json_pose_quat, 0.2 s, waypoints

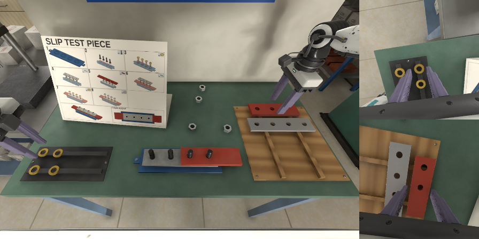R 560 -381 860, 0 0 -100, 100 2 0, 63. L 377 463 849, 0 0 -100, 100 -1 0, 40. Base. Head 0 53. Camera 145 0 1305, 61 0 -80, 0 -100 0
{"right": {"position": [0.560, -0.381, 0.860], "rotation": [0.002, -0.699, -0.715, 0.000], "gripper": 0.063}, "left": {"position": [0.377, 0.463, 0.849], "rotation": [0.000, 0.710, 0.704, 0.000], "gripper": 0.040}, "base": [0.000, 0.000, 0.000], "head": [-0.001, 0.919]}

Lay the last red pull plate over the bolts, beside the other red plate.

{"right": {"position": [0.562, -0.383, 0.860], "rotation": [-0.001, -0.709, -0.705, 0.000]}}
